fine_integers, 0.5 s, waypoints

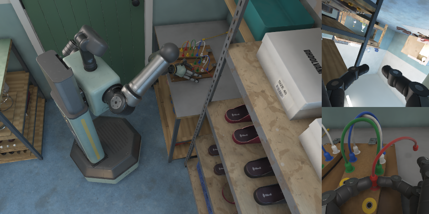R 644 -207 827, 88 -33 -35, -35 -94 1, 6, tips 0 -14 130, 23 78 145, 0 9 131, -23 84 143. L -82 306 406, -99 -9 -7, 11 -95 -30, 21, tips 0 20 145, 23 -101 130, 0 -19 147, -23 -102 129. Base. Camera -275 -877 2089, 38 39 -84, 76 -65 4
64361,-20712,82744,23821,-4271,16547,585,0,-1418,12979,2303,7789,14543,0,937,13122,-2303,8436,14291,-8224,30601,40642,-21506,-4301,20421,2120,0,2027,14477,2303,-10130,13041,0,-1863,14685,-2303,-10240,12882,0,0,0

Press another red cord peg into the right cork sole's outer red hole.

64351,-20787,82758,23830,-4267,16515,798,0,-1521,12984,2303,7733,14546,0,1024,13140,-2303,8532,14293,-8210,30591,40663,-21502,-4304,20421,2087,0,1982,14484,2303,-10306,12928,0,-1807,14691,-2303,-10197,12901,-3,-1,-1
